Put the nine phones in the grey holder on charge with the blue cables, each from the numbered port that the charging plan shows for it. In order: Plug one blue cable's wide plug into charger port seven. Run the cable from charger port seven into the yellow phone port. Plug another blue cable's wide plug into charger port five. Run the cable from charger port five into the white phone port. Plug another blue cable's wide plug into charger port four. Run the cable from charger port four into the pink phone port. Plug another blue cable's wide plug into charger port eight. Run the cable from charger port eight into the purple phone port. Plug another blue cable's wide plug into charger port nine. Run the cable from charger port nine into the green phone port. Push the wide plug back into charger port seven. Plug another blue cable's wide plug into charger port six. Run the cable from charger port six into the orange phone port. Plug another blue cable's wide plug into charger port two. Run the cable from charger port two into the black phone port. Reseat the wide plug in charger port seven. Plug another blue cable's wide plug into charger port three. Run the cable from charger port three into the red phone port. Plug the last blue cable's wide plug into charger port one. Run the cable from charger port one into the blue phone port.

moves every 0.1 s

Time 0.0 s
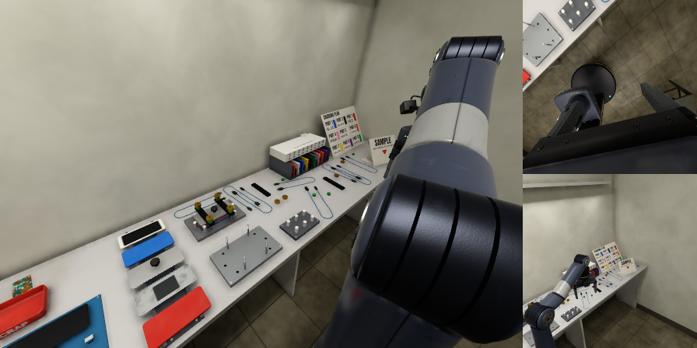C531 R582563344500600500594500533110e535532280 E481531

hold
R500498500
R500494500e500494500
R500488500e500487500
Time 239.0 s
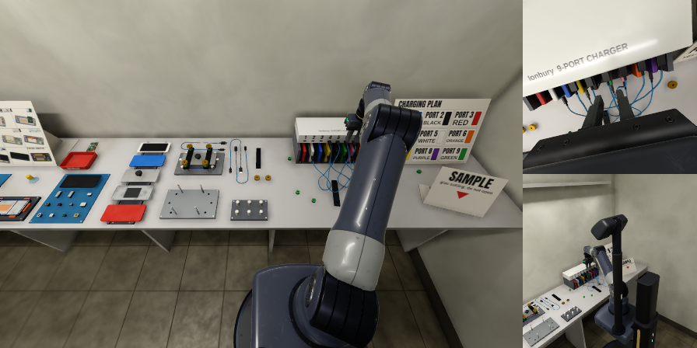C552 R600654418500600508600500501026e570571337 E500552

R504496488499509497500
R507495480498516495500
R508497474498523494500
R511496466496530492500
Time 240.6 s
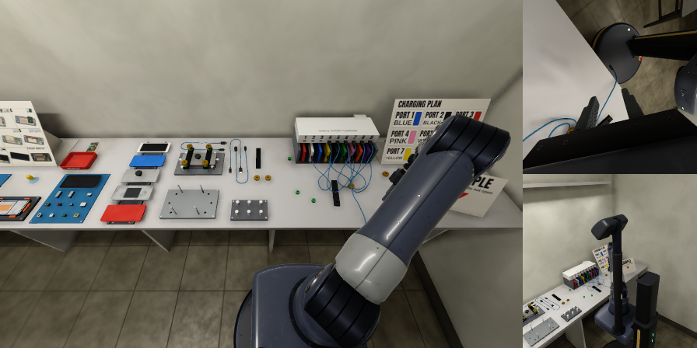C552 R619670344462586466468453418044e593566319 E500552

R506530449500534512500
R503532456503533513500
R500535463506533514500
R498536472509531514500
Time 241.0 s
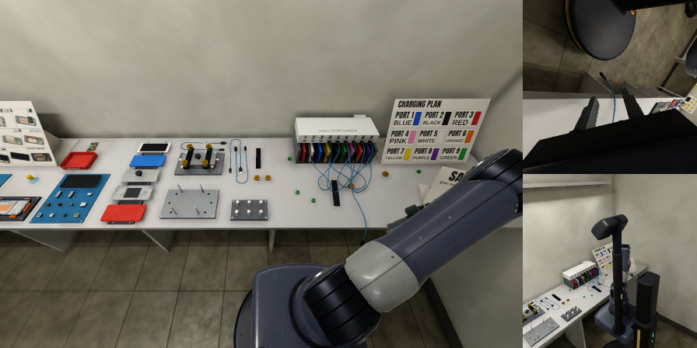C552 R620683328437577492444448436044e610573304 E500552

R495536480511529513500
R493533488512524511500
R494527495511518508500
R495520498508513505500
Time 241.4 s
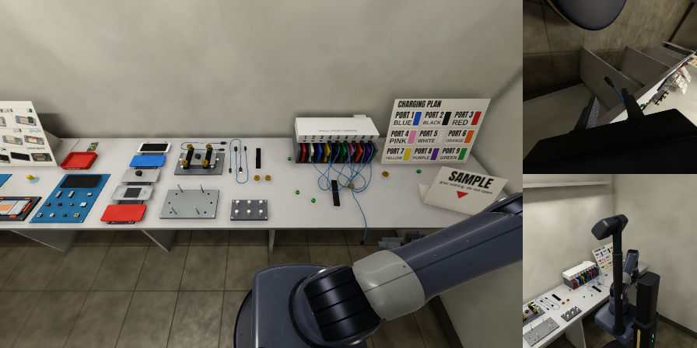C552 R618698322428562532431446451044e622585292 E500552

R496512499505508503500
R497505500503504501500
hold
R500500500500500500500
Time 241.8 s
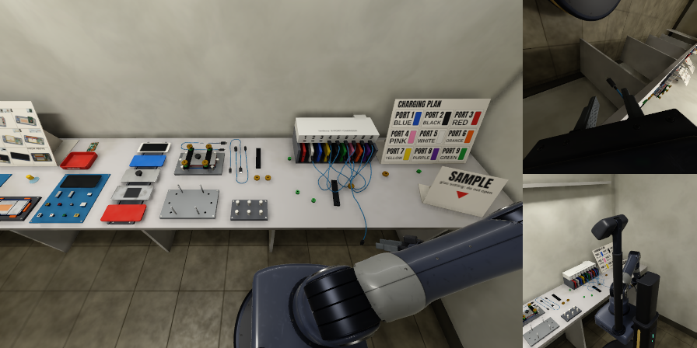C552 R617701322429559539430447453044e624589289 E500552

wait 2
R499499500
hold
R498499500
hold
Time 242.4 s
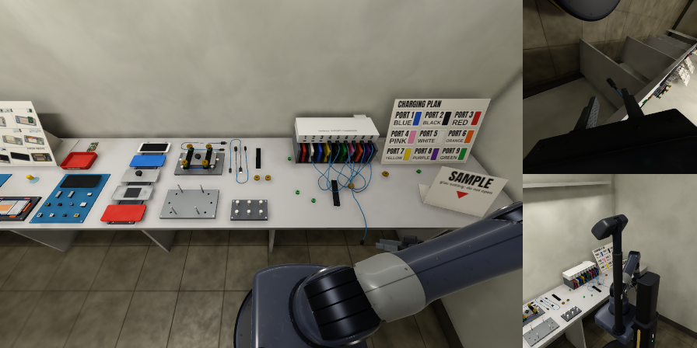C552 R617701322429559538430446453044e624589289 E500552

hold
hold
R497502501504498500484
R494504501510497499500
R491507502517495499500
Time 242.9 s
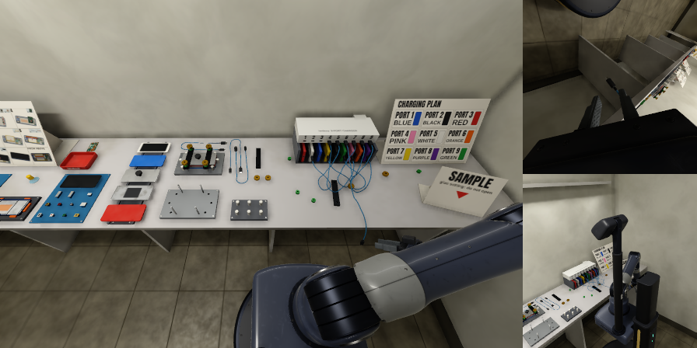C552 R616702322429557541431450448029e625591288 E500552

R488510503523492500500
R486512503526489502500
R487511503524489504500
R490508502519491504500
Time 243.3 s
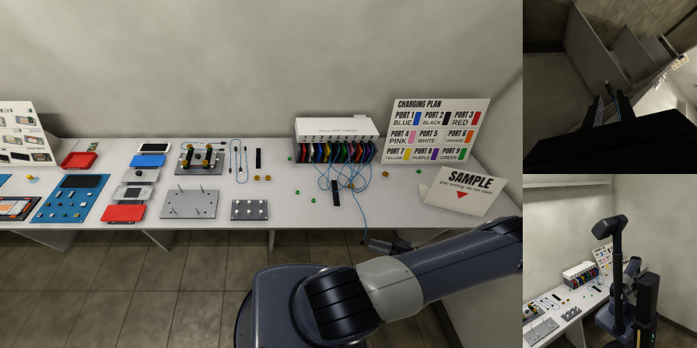C552 R611706323422541547440469426028e628605288 E500552

R494505501512494503500
R496502500506497502500
hold
hold
R499500500
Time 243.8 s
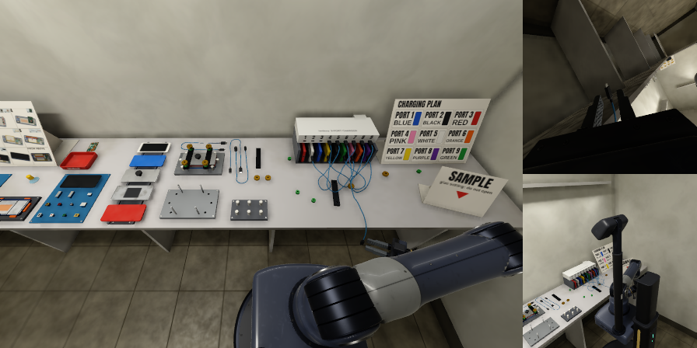C552 R609708324417530547447479418028e628611288 E500552

R499500501500500500497
R497500502
R495501503
R492502505500500501500
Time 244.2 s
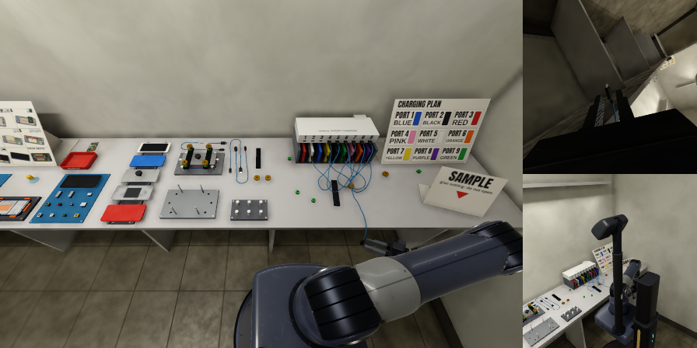C552 R608708325417530547447479418025e628611289 E500552

R489502506501499502500
R490502505
R494501504500500500500
R497500502
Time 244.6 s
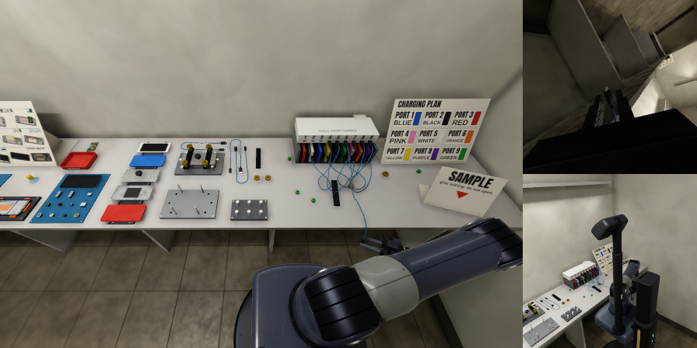C552 R604709327416528546448479417025e628612291 E500552

R499500500
hold
R500500500500500500475
hold
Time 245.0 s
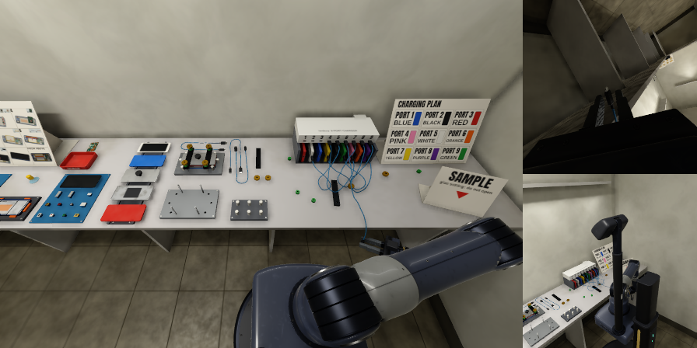C552 R604709327416528546448479418023e628612291 E500552

hold
hold
hold
hold
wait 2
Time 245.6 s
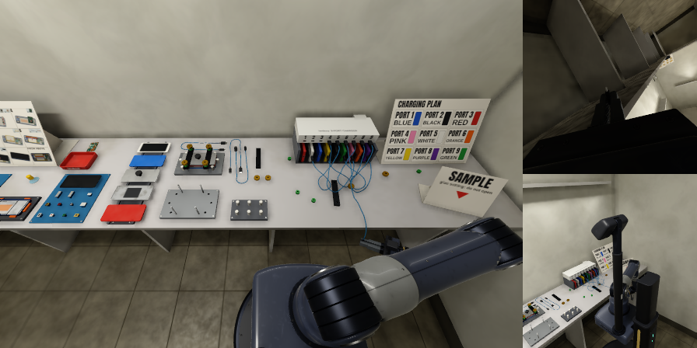C552 R604709327416528546448479418006e628612291 E500552

R499498499499503499500
R499495498497506497500
R499489498492507495500
R499482499486506493500
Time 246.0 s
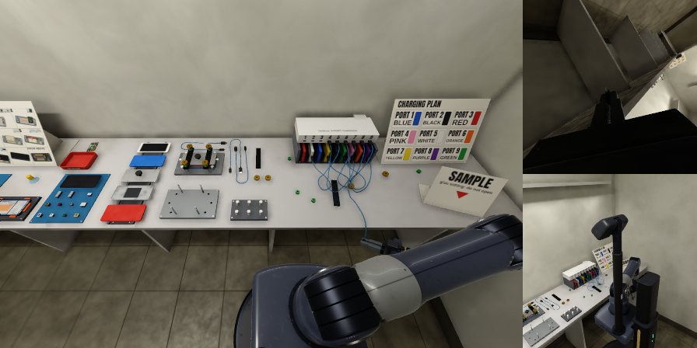C552 R604706326422537550440475424006e627605290 E500552

R500473498479503491500
R500465498474499490500
R500460500471492488500
R500458503470485487500
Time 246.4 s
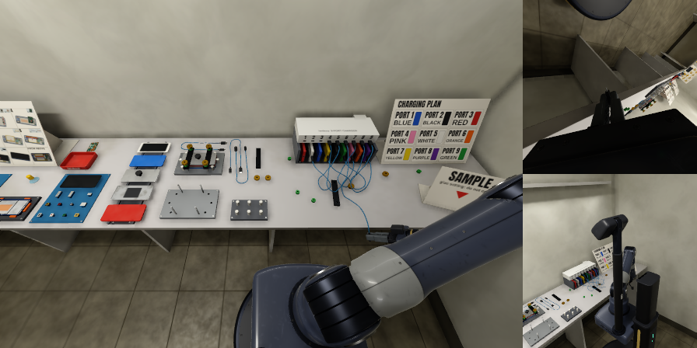C552 R604690326429566525438458434006e617578296 E500552

R502459508473479485500
R505461512478474481500
R508465515486470477500
R510470519493467475500
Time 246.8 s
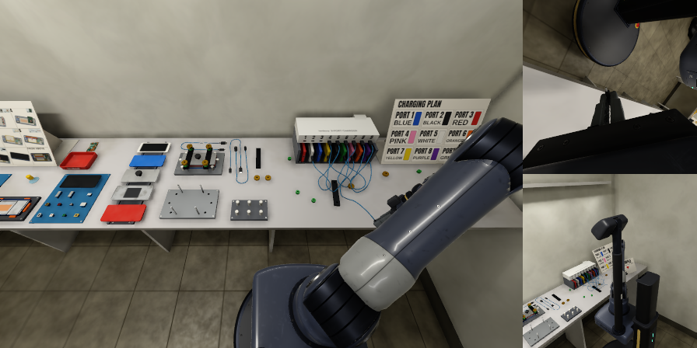C552 R607674332454586479452456424006e597560308 E500552

R511472523498465474500
R511475525503466475500
R513477528507464477500
R514481531510463481500
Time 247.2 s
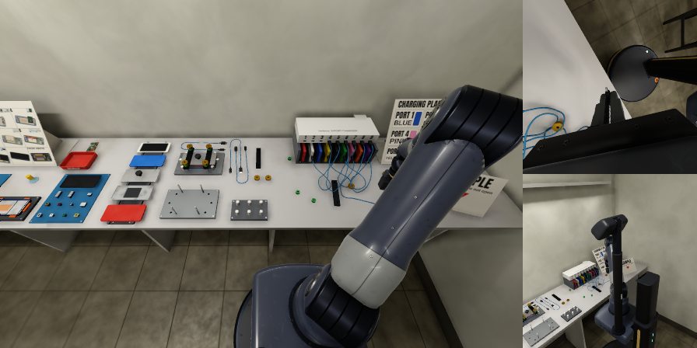C552 R613664343502596473487473405006e578548312 E500552

R514484536511461487500
R515487539511459492500
R516491541511458497500
R515493542510458501500
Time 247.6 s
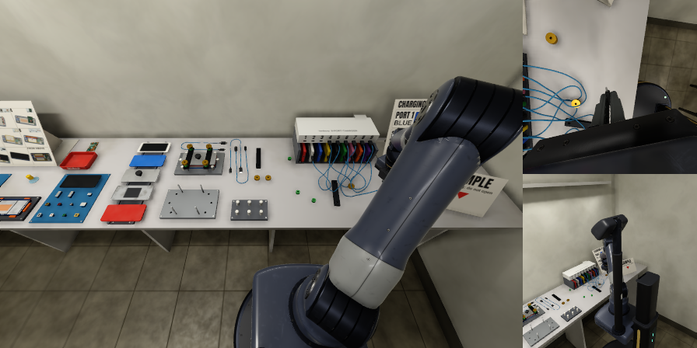C552 R620659361520598498545489412006e572544310 E500552

R514496542508459503500
R512498543507459503500
R509501545504458504500
R506505547501458504500
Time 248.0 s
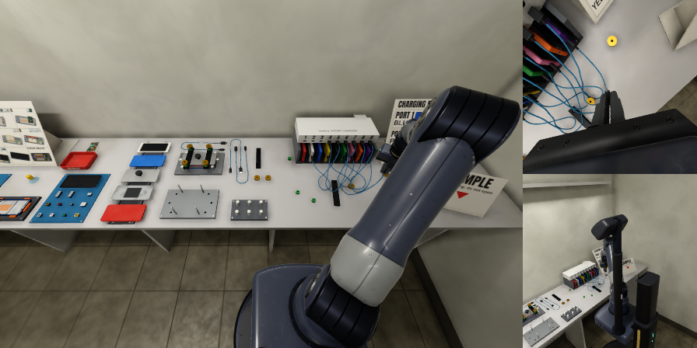C552 R624659381510598515589498455006e577550315 E500552

R503511545500463503500
R501515542499469501500
R500515535499478500500
R499513527499485500500
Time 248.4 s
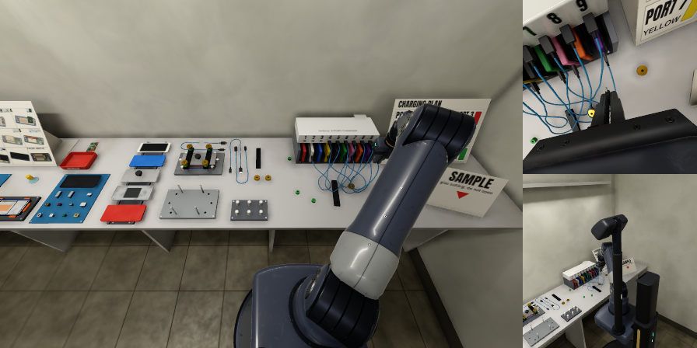C552 R625665398501599516600500495006e583565326 E500552

R499510518500492500500
R500507510500497500500
R500503504
hold
